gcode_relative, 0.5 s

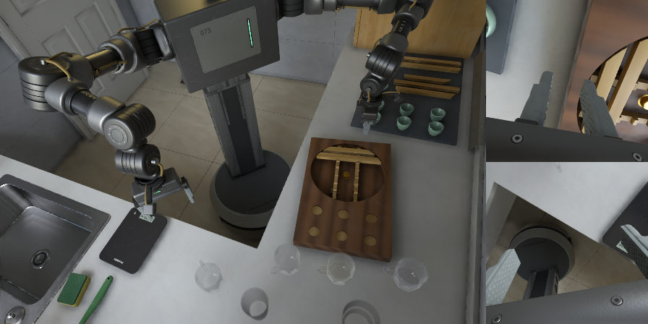R 550 -343 297, 0 0 -100, 0 -100 0, 110. L 414 374 106, 1 0 -100, 80 -60 0, 31. Base. Camera 1067 -204 1010, -62 10 -78, 35 92 -16

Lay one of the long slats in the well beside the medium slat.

T2 G91 G1 X-65.0 Y125.1 Z2.0 A-0.1 B0.1 C-2.0 S31.2
